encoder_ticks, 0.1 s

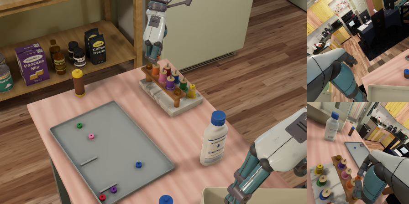R joints 85 99 -84 105 118 -49 -52, 498 -585 1036, 1 -1 -100, 72 70 0, 5, tips 24 39 133, 27 73 135, 9 55 81. L joints 105 46 -63 112 67 -98 58, 686 158 1331, 0 0 -100, -100 0 0, 119, tips 22 14 152, 30 -130 154, 6 -130 154. Torso joints 531. Base. Camera 1052 411 1886, -35 -64 -68, -88 47 2
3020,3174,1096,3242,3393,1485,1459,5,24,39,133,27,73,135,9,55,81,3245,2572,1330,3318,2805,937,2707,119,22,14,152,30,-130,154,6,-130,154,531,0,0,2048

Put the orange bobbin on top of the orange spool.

3018,3171,1091,3237,3403,1493,1448,0,25,42,132,27,70,134,9,55,81,3244,2572,1330,3317,2805,937,2707,119,22,14,152,30,-130,154,6,-130,154,531,0,0,2048
